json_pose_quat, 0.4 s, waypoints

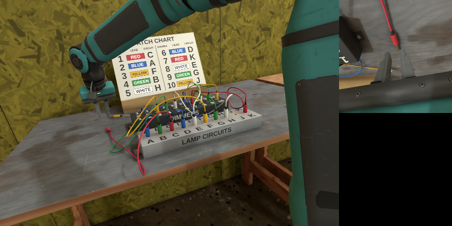R 705 245 80, 30 -6 -95, 14 99 -2, 18. Camera 4 355 312, 81 -46 -36, -53 -84 -11
{"arm": {"position": [0.705, 0.245, 0.080], "rotation": [0.155, 0.067, 0.986, -0.020], "gripper": 0.018}}

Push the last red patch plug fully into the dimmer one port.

{"arm": {"position": [0.707, 0.244, 0.072], "rotation": [0.167, 0.049, 0.985, -0.013]}}
